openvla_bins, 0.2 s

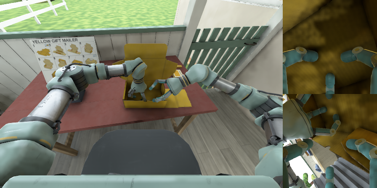R 75 8 535, -82 44 38, 43 90 -12, 71, tips 0 -44 146, 37 22 147, -38 22 146. L -13 23 657, 2 65 76, -100 2 1, 47, tips 0 30 132, 28 -16 133, -28 -16 133. Base. Head 0 49. Camera 512, 0 -66 -75

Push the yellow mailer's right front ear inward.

135 118 137 110 144 144 128 128 128 128 128 128 128 128 128 128 128 128 128 128 128 128 86 128 128 128 128 128 128 128 128 128 128 128 128 128 128
